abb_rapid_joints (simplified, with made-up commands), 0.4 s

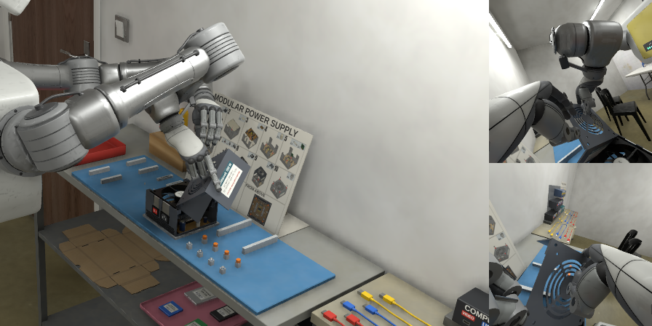R joints 109 27 -112 90 -86 93 3, 580 -94 182, 32 -6 -95, -15 -99 1, 30, tips 22 48 87, 10 141 117, 6 47 81, -11 43 72. L joints 71 29 -47 54 142 -89 -70, 645 -3 236, -42 -50 -76, 23 75 -62, 24, tips 15 -31 135, 25 -71 135, 7 -71 135, -11 -71 131. Torso joints 781. Base. Camera -435 -1270 922, 64 65 -41, 74 -67 9
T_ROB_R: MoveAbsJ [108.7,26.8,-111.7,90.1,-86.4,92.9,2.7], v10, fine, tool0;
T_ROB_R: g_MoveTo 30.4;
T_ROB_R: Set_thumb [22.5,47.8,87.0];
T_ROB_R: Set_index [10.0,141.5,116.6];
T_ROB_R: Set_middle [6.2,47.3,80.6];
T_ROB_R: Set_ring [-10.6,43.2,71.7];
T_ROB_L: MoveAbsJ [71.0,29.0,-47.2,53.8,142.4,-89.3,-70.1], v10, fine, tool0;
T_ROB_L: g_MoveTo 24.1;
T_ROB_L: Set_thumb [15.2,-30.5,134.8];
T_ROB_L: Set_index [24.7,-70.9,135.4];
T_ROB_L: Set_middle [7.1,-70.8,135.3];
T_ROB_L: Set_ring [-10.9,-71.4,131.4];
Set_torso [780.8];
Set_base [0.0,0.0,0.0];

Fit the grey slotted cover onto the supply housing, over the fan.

T_ROB_R: MoveAbsJ [107.4,26.1,-111.1,89.7,-86.3,90.8,6.2], v20, fine, tool0;
T_ROB_R: g_MoveTo 15.5;
T_ROB_R: Set_thumb [22.1,47.0,86.6];
T_ROB_R: Set_index [25.0,31.4,125.6];
T_ROB_R: Set_middle [6.2,47.3,80.7];
T_ROB_R: Set_ring [-10.6,43.2,71.6];
T_ROB_L: MoveAbsJ [71.5,25.5,-44.4,54.1,139.9,-83.3,-63.1], v150, fine, tool0;
T_ROB_L: g_MoveTo 23.8;
T_ROB_L: Set_index [24.7,-70.6,135.0];
T_ROB_L: Set_middle [6.0,-70.7,135.3];
Set_base [0.1,0.1,0.0];
